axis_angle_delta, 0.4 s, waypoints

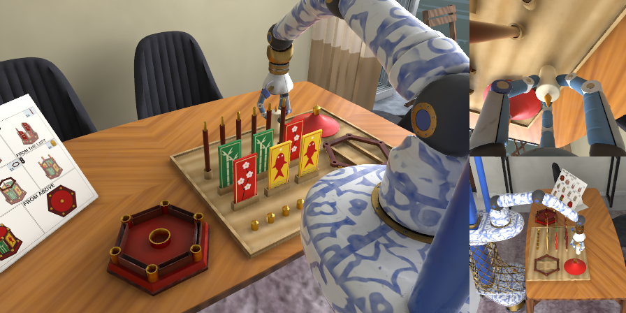R 652 -151 817, 1 0 -100, 100 1 1, 29, tips 0 -23 145, 20 12 145, -19 10 145. Base. Camera -162 483 1366, 71 -42 -57, -52 -86 -1

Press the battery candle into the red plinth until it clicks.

position: -0.4 0.6 7.5; gripper: 1.4; thumb: 0.0 2.4 -1.3; index: -3.1 -1.8 -2.2; middle: 3.0 -1.5 -2.0
base: 0.0 0.0 0.0
